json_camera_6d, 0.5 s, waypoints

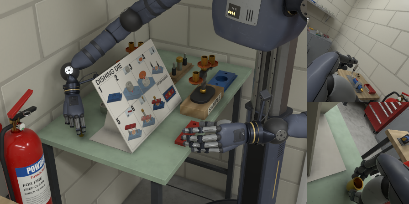R -279 103 1699, 2 86 52, 20 50 -84, 19, tips 15 30 124, 24 65 125, 6 64 125, -10 40 62, -21 39 56. L 114 72 1210, -89 -5 46, 46 -16 87, 96, tips 15 12 123, 21 -106 124, 4 -106 125, -13 -107 122, -28 -104 102. Base. Camera 989, -2 -86 -51
{"right": {"position": [-0.279, 0.103, 1.699], "rotation": [0.981, -0.114, 0.160, 0.196, 0.503, -0.842], "gripper": 0.019, "thumb": [0.015, 0.030, 0.124], "index": [0.024, 0.065, 0.125], "middle": [0.006, 0.064, 0.125], "ring": [-0.010, 0.040, 0.062], "little": [-0.021, 0.039, 0.056]}, "left": {"position": [0.114, 0.072, 1.210], "rotation": [-0.035, -0.986, -0.164, 0.463, -0.162, 0.871], "gripper": 0.096, "thumb": [0.015, 0.012, 0.123], "index": [0.021, -0.106, 0.124], "middle": [0.004, -0.106, 0.125], "ring": [-0.013, -0.107, 0.122], "little": [-0.028, -0.104, 0.102]}, "base": [0.000, 0.000, 0.000]}

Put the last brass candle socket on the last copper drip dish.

{"right": {"position": [-0.280, 0.080, 1.685], "rotation": [0.981, -0.114, 0.160, 0.196, 0.503, -0.842], "gripper": 0.004, "thumb": [0.016, 0.042, 0.121], "index": [0.023, 0.059, 0.124], "middle": [0.006, 0.059, 0.123], "ring": [-0.009, 0.041, 0.057], "little": [-0.021, 0.040, 0.052]}, "left": {"position": [0.114, 0.073, 1.210], "rotation": [-0.035, -0.986, -0.164, 0.463, -0.162, 0.871], "gripper": 0.096, "thumb": [0.015, 0.012, 0.123], "index": [0.021, -0.106, 0.124], "middle": [0.004, -0.106, 0.125], "ring": [-0.013, -0.107, 0.122], "little": [-0.028, -0.104, 0.102]}, "base": [0.000, 0.000, 0.001]}
